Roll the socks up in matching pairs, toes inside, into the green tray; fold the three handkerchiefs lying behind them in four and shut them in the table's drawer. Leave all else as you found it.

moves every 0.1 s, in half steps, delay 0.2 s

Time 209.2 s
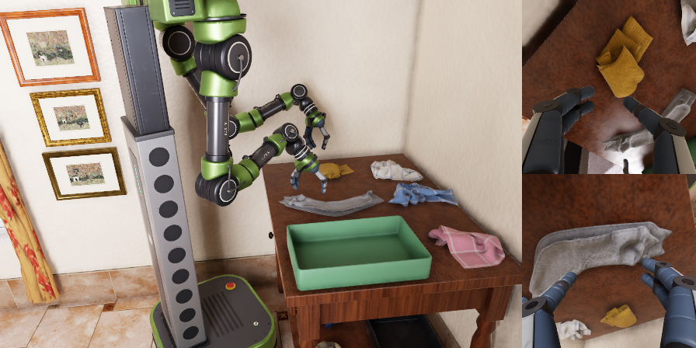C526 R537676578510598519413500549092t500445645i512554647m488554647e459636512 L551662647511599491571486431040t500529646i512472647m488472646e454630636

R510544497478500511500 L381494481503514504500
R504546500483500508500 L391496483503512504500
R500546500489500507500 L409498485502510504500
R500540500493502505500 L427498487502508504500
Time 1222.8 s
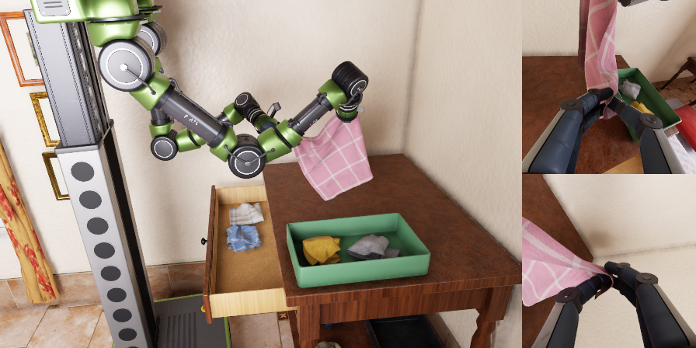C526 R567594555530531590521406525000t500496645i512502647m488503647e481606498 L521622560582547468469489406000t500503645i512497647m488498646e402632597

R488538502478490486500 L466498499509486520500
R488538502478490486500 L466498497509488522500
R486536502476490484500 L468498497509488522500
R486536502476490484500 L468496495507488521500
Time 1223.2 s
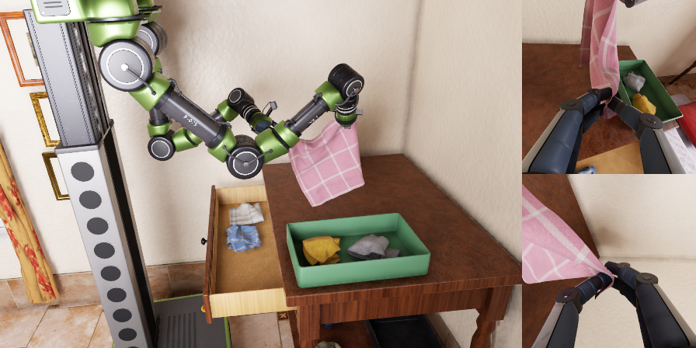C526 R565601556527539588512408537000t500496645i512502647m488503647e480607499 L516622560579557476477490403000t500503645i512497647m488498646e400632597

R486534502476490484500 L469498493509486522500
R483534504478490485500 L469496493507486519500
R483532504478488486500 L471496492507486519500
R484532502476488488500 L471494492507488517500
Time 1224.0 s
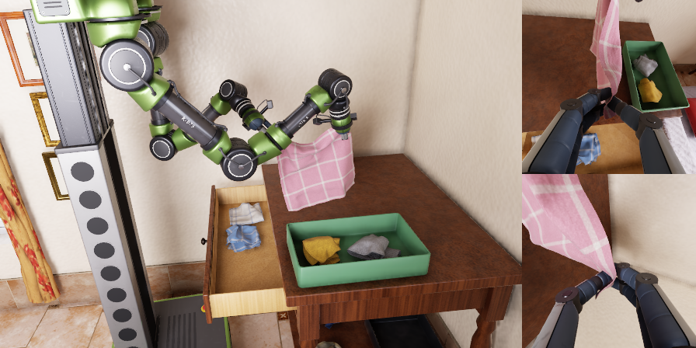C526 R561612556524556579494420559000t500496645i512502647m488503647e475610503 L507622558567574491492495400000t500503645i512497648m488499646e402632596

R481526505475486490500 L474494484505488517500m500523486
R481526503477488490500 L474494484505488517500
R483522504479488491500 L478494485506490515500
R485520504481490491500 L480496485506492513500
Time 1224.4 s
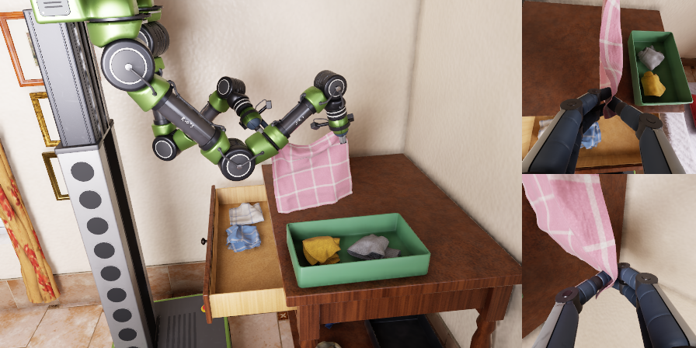C526 R559617557522565573485429568000t500496645i512502647m488503647e473611505 L503621556560580497498498400000t500503645i512497648m488499646e406632595

R488516502485492494500 L483496489504494511500
R490512502486494496500 L487496490503494509500
R492508501492496497500
hold
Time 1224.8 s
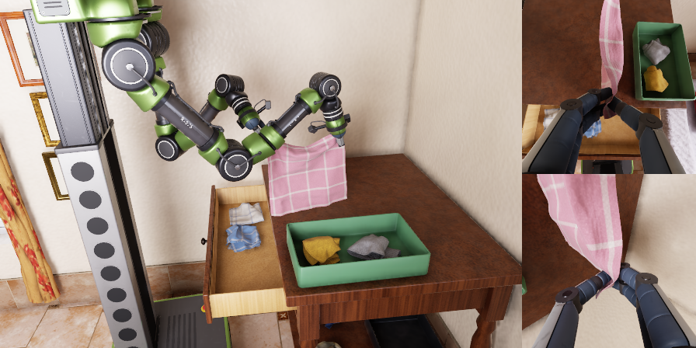C526 R557620557521571567479436574000t500496645i512502647m488503647e471612507 L500621554555584502503501400000t500503645i512497648m488499646e409632594

hold
hold
hold
hold
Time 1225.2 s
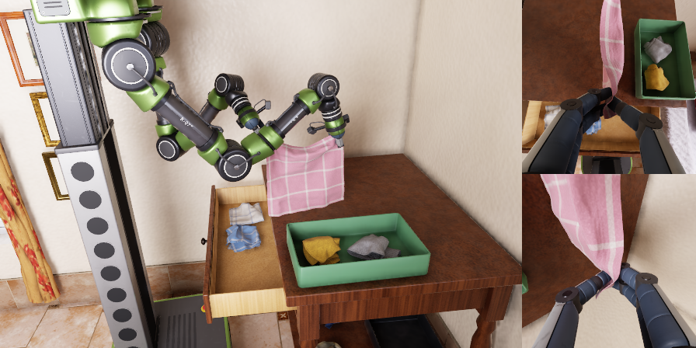C526 R556621557521572566477438575000t500496645i512502647m488503647e470613508 L500621554553585503504501400000t500503645i512497648m488499646e410631593

hold
hold
R500498500 L494500499
R502498500
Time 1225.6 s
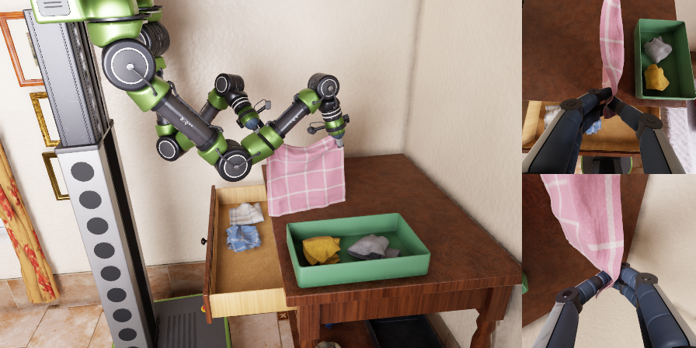C526 R556621557521572566477438575000t500496645i512502647m488503647e470613508 L500621554553585503504501400000t500503645i512497648m488499646e410631593

R504498501 L492500499
R504498501 L492498499
R504498501 L490498498
R504498501 L490498498
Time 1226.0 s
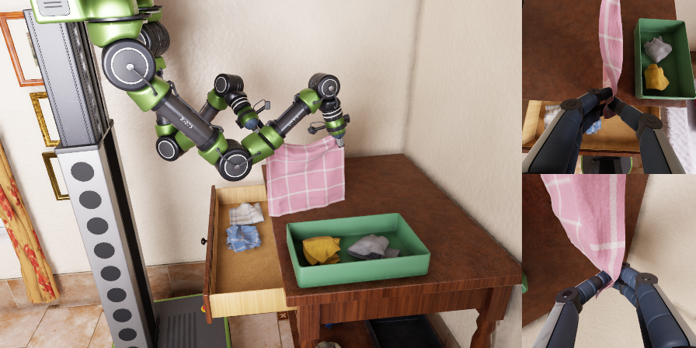C526 R557621557521572566477438575000t500496645i512502647m488503647e471613508 L499621553553585503504501400000t500503645i512497648m488499646e410631593

R504498501 L490498500
R504498501 L492500501
R504498501 L492500501
R504498501 L492500499
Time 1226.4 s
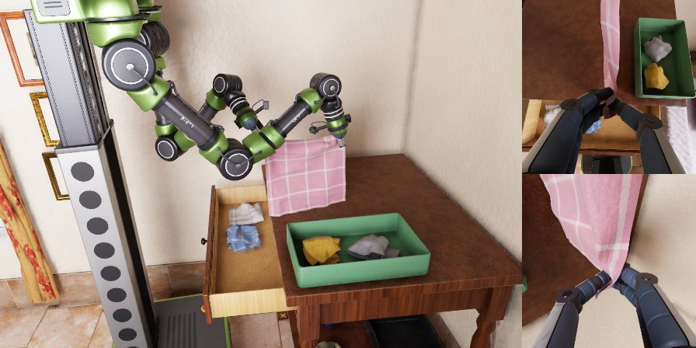C526 R558621557521572566477438575000t500496645i512502647m488503647e471612508 L498621553553585503504502400000t500503645i512497648m488499646e409632593

R504498499 L490498498
R504498499 L490498498
R504498499 L490498498
R504498501
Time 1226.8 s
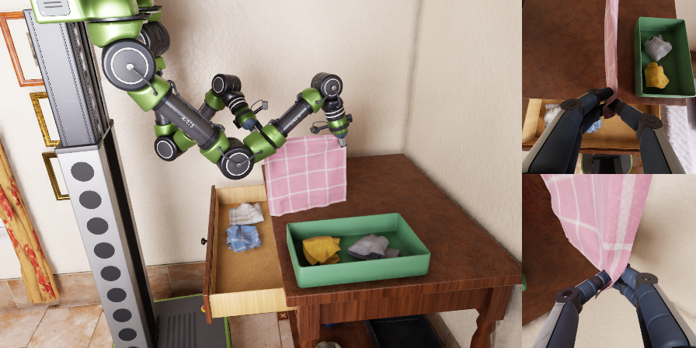C526 R559621557521572566477438575000t500496645i512502647m488503647e472612508 L497621553553585503504501400000t500503645i512497648m488499646e408632594

hold
R502498500 L494498499
R496498499 L498498500
R496498499
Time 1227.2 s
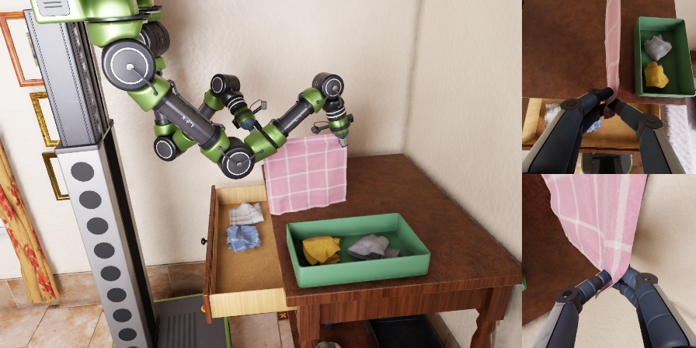C526 R559621557521572566477438575000t500496645i512502647m488503647e472611508 L497621553553585503504501400000t500503645i512497648m488499646e408632594

hold
hold
hold
hold
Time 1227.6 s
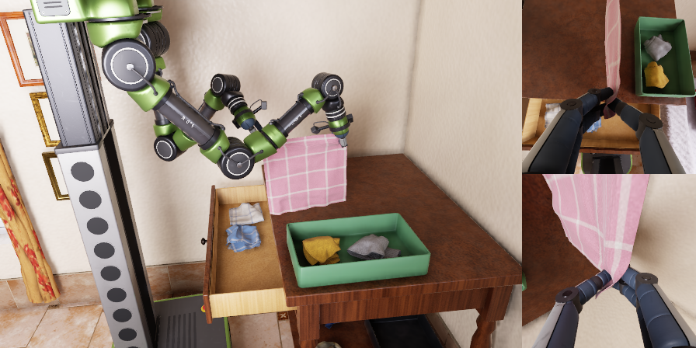C526 R559621557521572566477438575000t500496645i512502647m488503647e472611508 L497621553553585503504501400000t500503645i512497648m488499646e408632594

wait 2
R497502506 L497504506
R496508512 L498510510
R495514519 L499516518
R494520523 L500520524
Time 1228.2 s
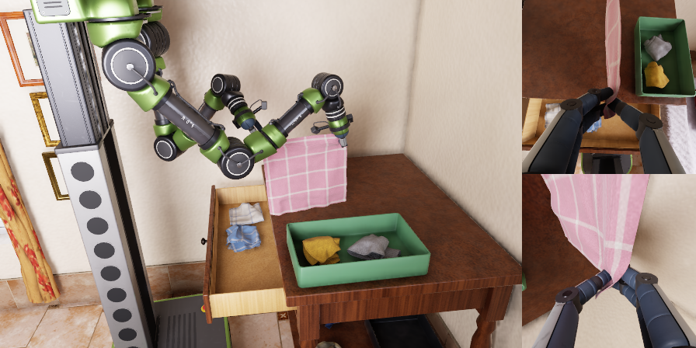C526 R559621558521572566477438575000t500496645i512502647m488503647e472611508 L497621554553585503504501400000t500503645i512497648m488499646e408632594

R495524532 L499526532
R495528536 L499530536502500500500
R494532542 L498532542
R495534544 L497534544
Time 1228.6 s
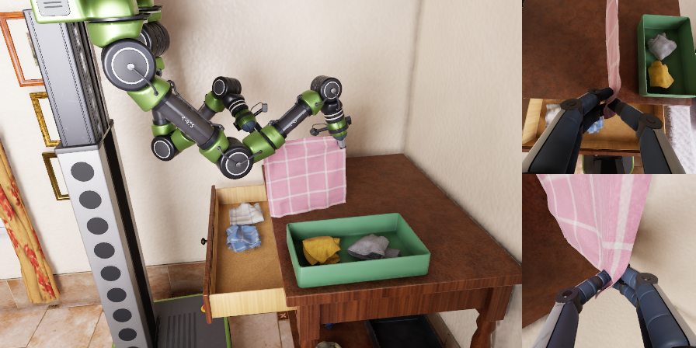C526 R559624561521572566477438575000t500496645i512502647m488503647e471612509 L497625557553585503504501400000t500503645i512497648m488499646e405632595

R495534546 L497532546
R495534546 L495534546
R495532546 L495534546
R495532546 L495534546
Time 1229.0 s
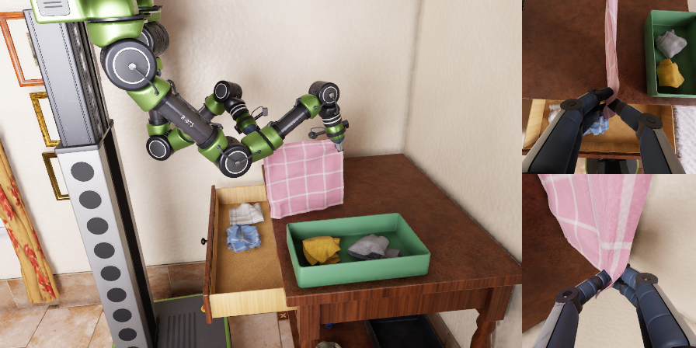C526 R558630568521572566477438575000t500496645i512502647m488503647e470612512 L497630564553585504504502400000t500503645i512497648m488499646e399632597

R495534546 L495534546
R495534546 L495534546
R495534546 L495534546
R495534544 L495534544
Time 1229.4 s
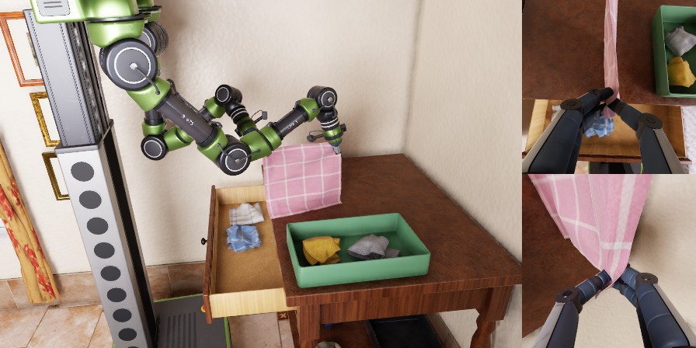C526 R558635575521572566477438575000t500496645i512502647m488503647e469611514 L497635572553585504504502400000t500503645i512497648m488499646e394632598

R495534544 L495536544
R495534544 L495536544
R495534544 L493536543
R493536543 L493536543
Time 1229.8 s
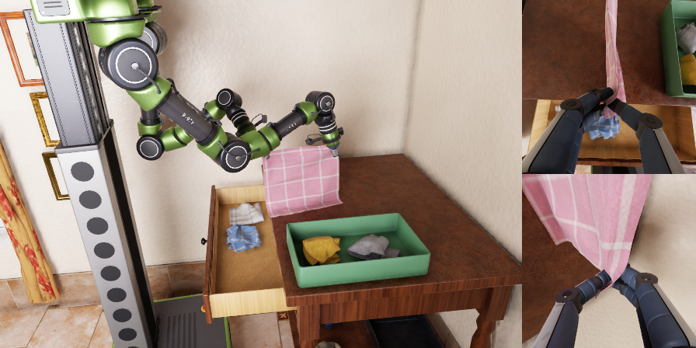C526 R557641583521572566477438575000t500496645i512502647m488503647e469611517 L496641579553585504504502400000t500503645i512497648m488499646e389631598

R494536542 L495536544
R494536542 L495536544
R496536542 L495536544
R495536544 L494536542
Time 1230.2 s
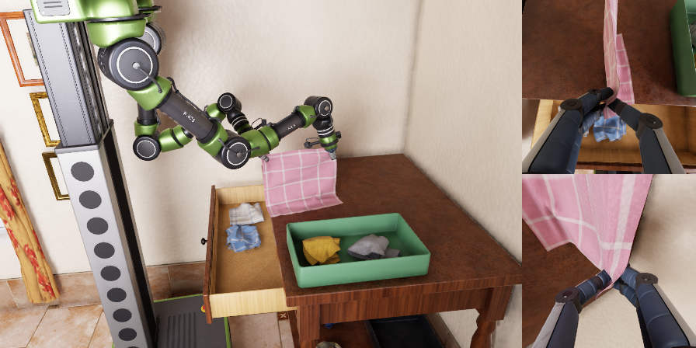C526 R557647589521572566477438575000t500496645i512502647m488503647e469609520 L496647586553585504504502400000t500503645i512497648m488499646e386631596

R496536542 L496538542
R493536543 L494538542
R494536542 L496538542
R496536542 L494538542
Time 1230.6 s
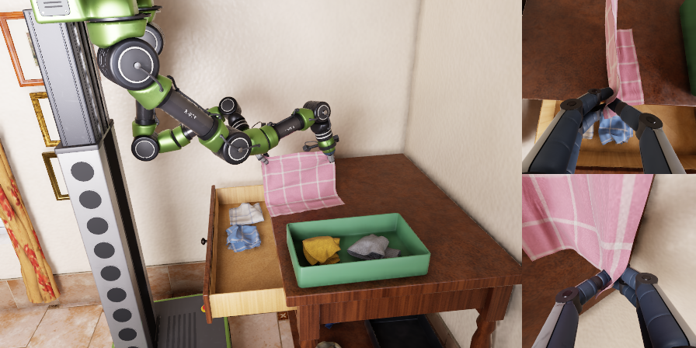C526 R556653596521572566477438575000t500496645i512502647m488503647e469607524 L495653592553585504504502400000t500503645i512497648m488499646e384631594

R496538540 L496538542
R496538540 L494538542
R496536540 L496538540
R494536538 L494536538
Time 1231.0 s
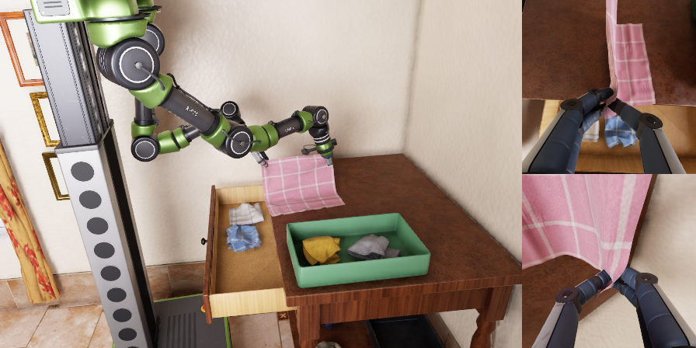C526 R556659603521572566477438575000t500496645i512502647m488503647e471604528 L495659599553585504504502400000t500503645i512497648m488499646e383630593

R495532536 L495532534
R495528530 L495528532
R496522524 L496524526
R495516517 L497518520
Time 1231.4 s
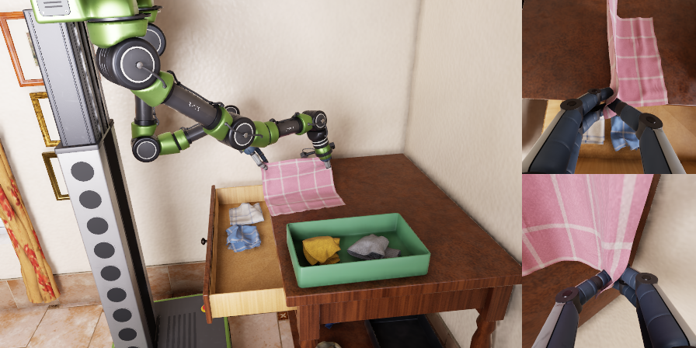C526 R556665609521572566477438575000t500496645i512502647m488503647e473599532 L494664605553585504504502400000t500503645i512497648m488499646e384630591

R496510512 L498512512
hold
R498500500
hold
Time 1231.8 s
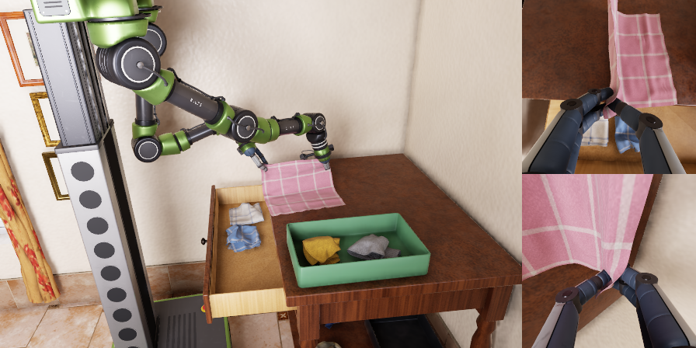C526 R555667613521572566477438575000t500496645i512502647m488503647e475595535 L494667608553585504504502400000t500503645i512497648m488499646e385631591

L498498498
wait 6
R499498492 L499498492
R502498488 L500498486500498500500
R503498480500498500500 L504500476500496500500
R504500476500496500500 L505500468
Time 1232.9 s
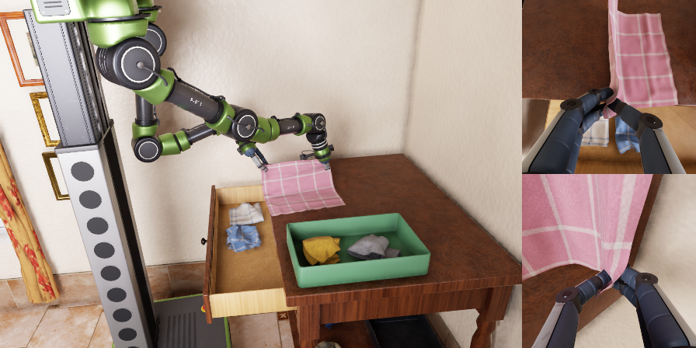C526 R555668612521572566477438575000t500496645i512502647m488503647e475595536 L494668608553585504504502400000t500503645i512497648m488499646e385631591

R505502470 L508502463500496502500
R507502469500496498500 L508502459500496502500
R507504465500496498500 L509504457498494500500
R507506465 L509506455
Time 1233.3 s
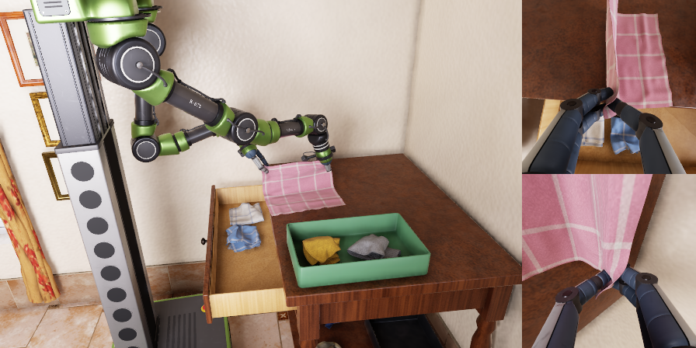C526 R556668609520572566476438575000t500496645i512502647m488503647e475596534 L495668604552585505506502400000t500503645i512497648m488499646e383630591

R508508463500496500500 L509508457
R507508465 L509510457500496500500
R507512465500496500500 L508512459
R507514465500496500500 L508514459500496500500
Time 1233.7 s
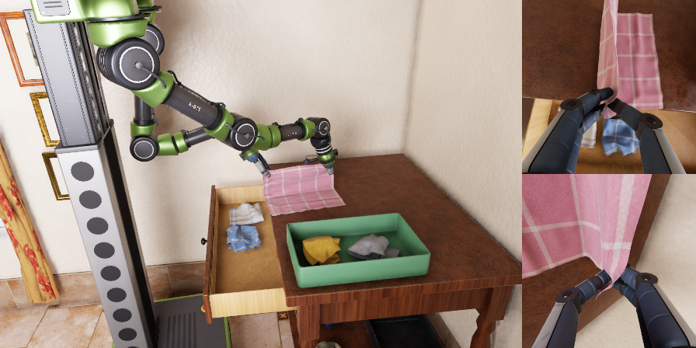C526 R558669604519572566474438574000t500496645i512502647m488503647e474599530 L497669597552585506508501400000t500503645i512497648m488499646e382630593

R507514467 L508516461
R507516467500496500500 L508518461500496500500
R507518469 L506520462
R505520468500496500500 L506520462
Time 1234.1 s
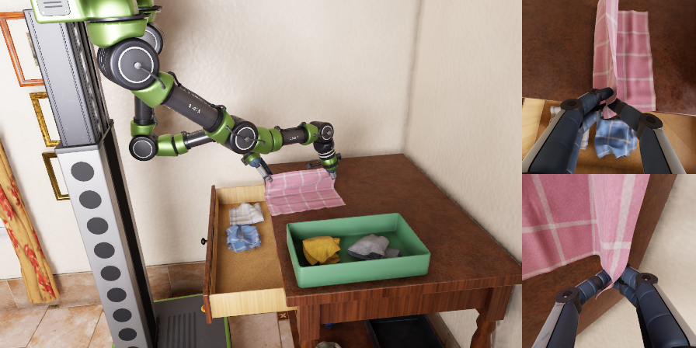C526 R559672599518572567473438574000t500496645i512502647m488503647e475601527 L498672591552585507510502401000t500503645i512497648m488499646e382630595

R505522470 L505522464500498500500
R505524470 L507524465
R505526470500498500500 L507524467500496498500
R506526473500496498500 L507526467
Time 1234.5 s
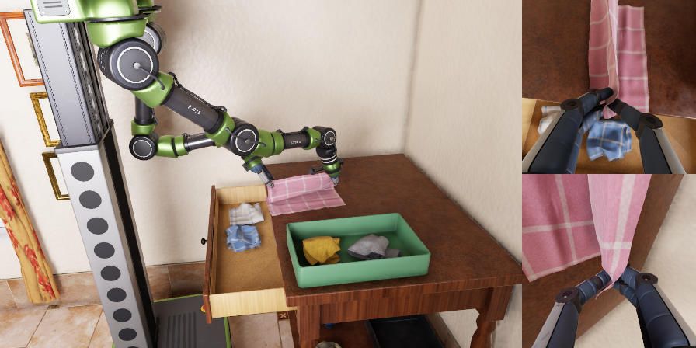C526 R560675594516572567472438573000t500496645i512502647m488503647e475602525 L500675586552585508512502401000t500503645i512497648m488499646e382630596

R506526475 L505526468
R506526475 L505528468500498500500
R504528476500498500500 L504530472
R504528476 L504530474500498500500
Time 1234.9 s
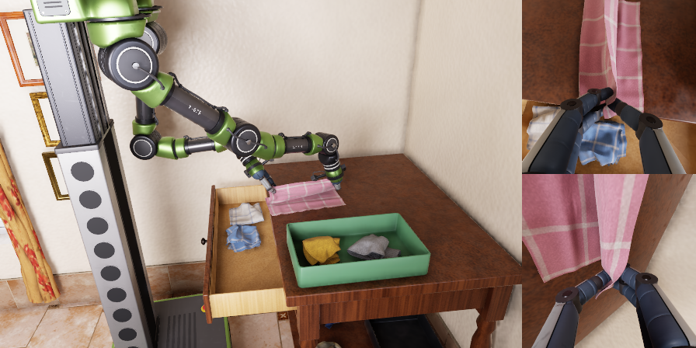C526 R562679590516572567471438573000t500496645i512502647m488503647e477601524 L501679581552585509513502401000t500503645i512497648m488499646e383630598

R503528480500498500500 L504530476
R501526482 L503526480
R500522484 L500522484
R500516488 L500518488
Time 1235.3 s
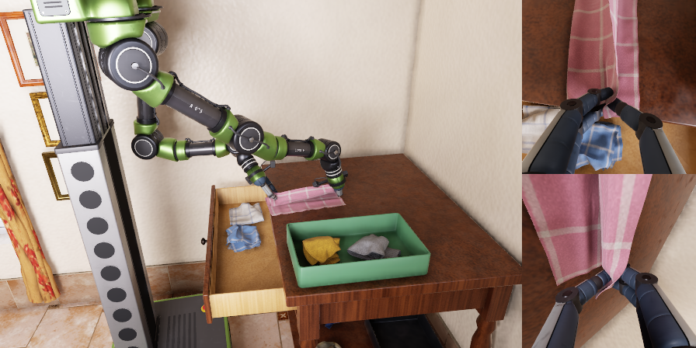C526 R562684587515572568470438573000t500496645i512502647m488503647e479599523 L502684577552585509514502401000t500503645i512497648m488499646e384631599

L499512492498498500500
R497504495
hold
L498500498500500500500
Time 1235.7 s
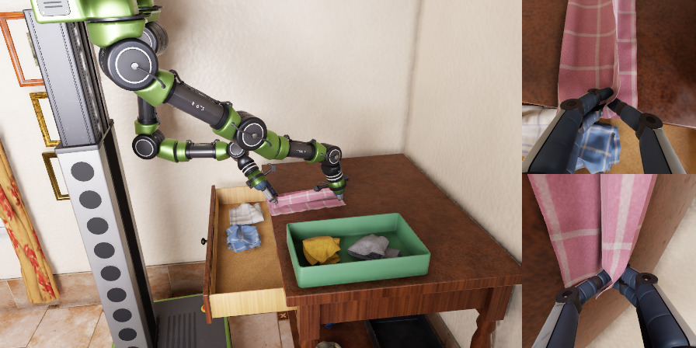C526 R563687586515572568470438573000t500496645i512502647m488503647e481597523 L502687575552585509514502401000t500503645i512497648m488499646e385631599

hold
hold
hold
hold
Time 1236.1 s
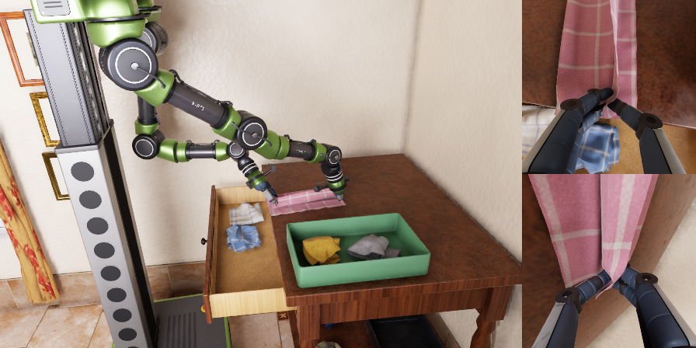C526 R563687586515572568470438573000t500496645i512502647m488503647e482596523 L502687575552585509514501401000t500503645i512497648m488499646e385631599

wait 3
R492498497 L494498499
R488498498 L492498499
R484498498 L486498498
R480498497 L482498497
R476496496 L478498497
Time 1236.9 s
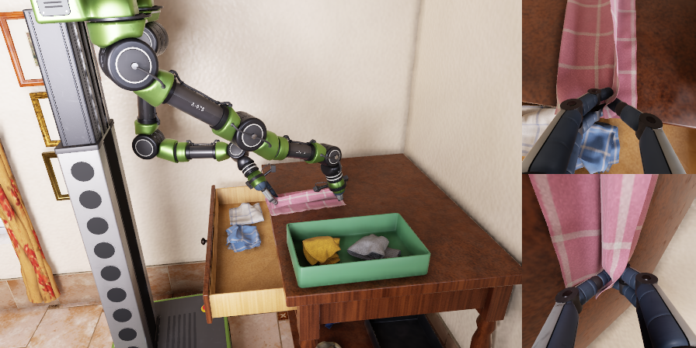C526 R562687585515572568470438573000t500496645i512502647m488503647e481598523 L502687575552585509514501401000t500503645i512497648m488499646e385631599

R474498496 L476498496
R474496496 L474498496
R474498496 L476498496
R478498497 L478500497
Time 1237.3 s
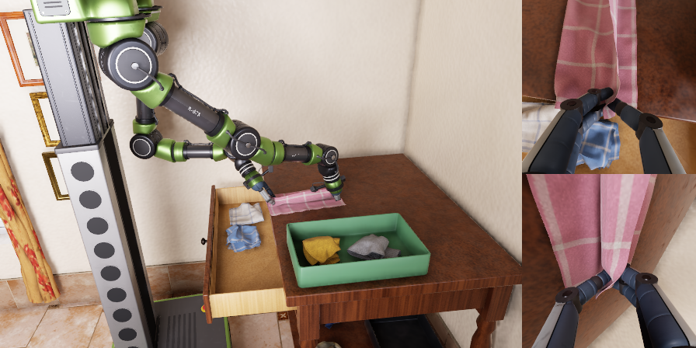C526 R559687585515572567470438573000t500496645i512502647m488503647e476603521 L499687575552585509514501401000t500503645i512497648m488499646e382630599

R482498497 L482500497
hold
hold
hold
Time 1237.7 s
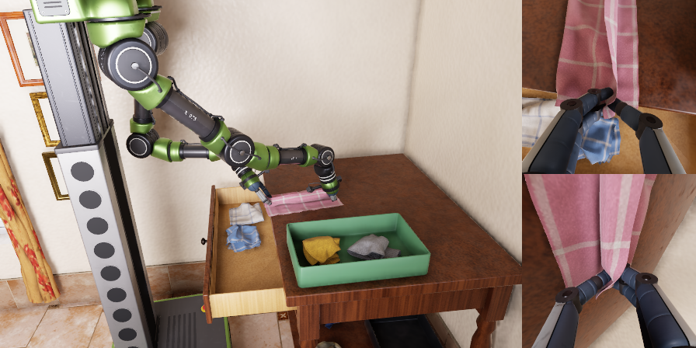C526 R556687585515572568470438573000t500496645i512502647m488503647e471608519 L496687575552585509514501401000t500503645i512497648m488499646e379630600

hold
hold
hold
hold
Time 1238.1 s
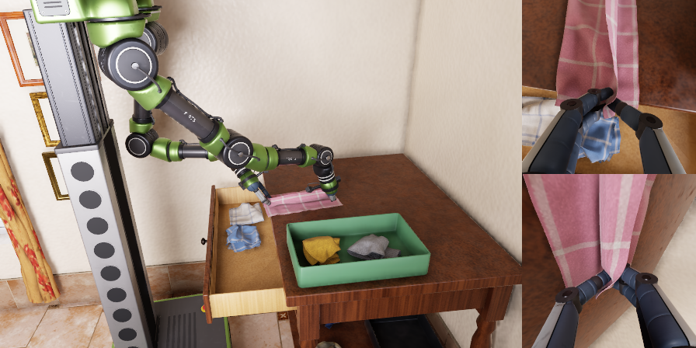C526 R556687585515572568470438573000t500496645i512502647m488503647e471609519 L495687575552585509514501401000t500503645i512497648m488499646e379630600

hold
R494498497 L494498499
R490498497 L492498499
R486498496 L486498496
R484498498 L484500496
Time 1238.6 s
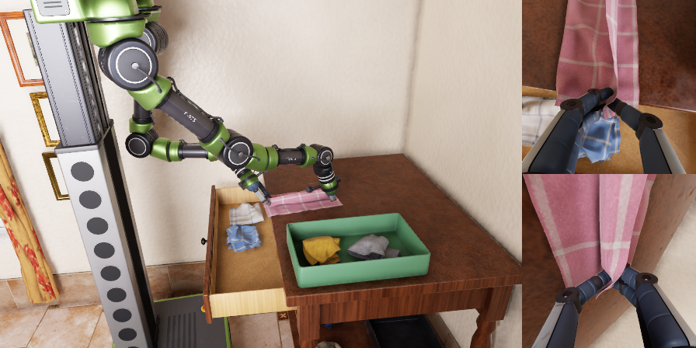C526 R556687585515572568470438573000t500496645i512502647m488503647e471609519 L495687575552585509514501401000t500503645i512497648m488499646e379630600

R480498497 L481500495
R478498497 L480500497
R483498495 L482498497
R486498496 L486498498
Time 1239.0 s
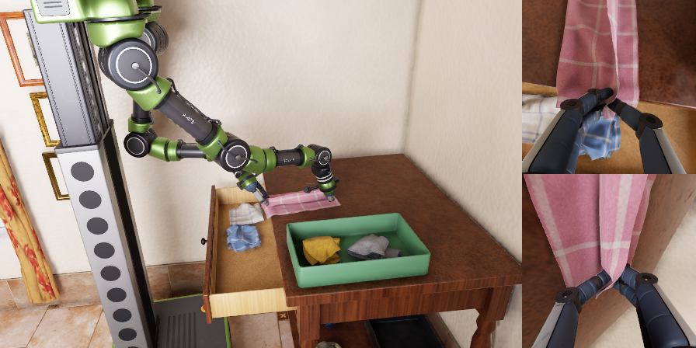C526 R554687584515572568470438573000t500496645i512502647m488503647e468611518 L493687574552585509514501401000t500503645i512497648m488499646e377629601

L490498497
hold
R500498500 L500500498
R504498501 L506500501
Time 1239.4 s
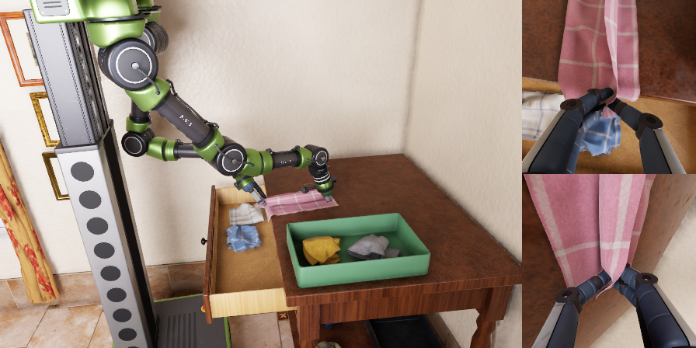C526 R551687584515572568470438573000t500496645i512502647m488503647e466613517 L491687574552585509514501401000t500503645i512497648m488499646e375629601

R510498502 L512500502
R514498502 L514498502
R514498502 L512498502
R510498500 L510498502
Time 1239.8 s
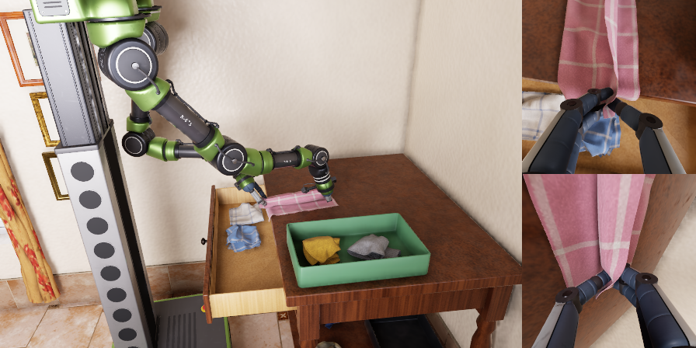C526 R552687584515572568470438573000t500496645i512502647m488503647e466612517 L492687574552585509514501401000t500503645i512497648m488499646e376629601

hold
hold
hold
R498498500
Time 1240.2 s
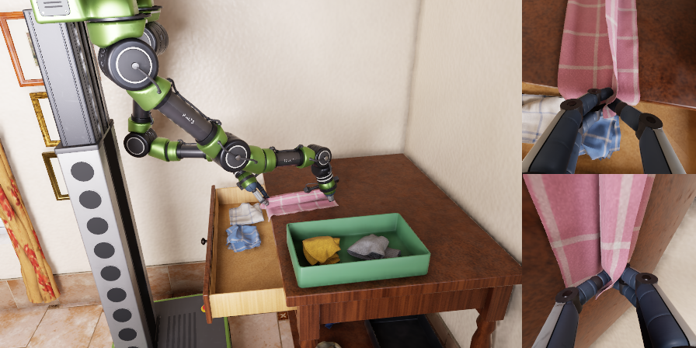C526 R554687584515572568470438573000t500496645i512502647m488503647e469610518 L494687574552585509514501401000t500503645i512497648m488499646e377629601

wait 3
Rt500530479m500475485 Lt500470480
R498496498t500523486i500481489m500481490 Lt500477486i500520488m500516490
R499496496t500503496i500499497m500498497 L498498498t500497496i500502496m500499498
R497496491t500497500i500504499m500503500 L499498496t500503500i500497498m500495500
R498496490t500487500i500514499m500513500 L499498492t500514501i500487499m500486501
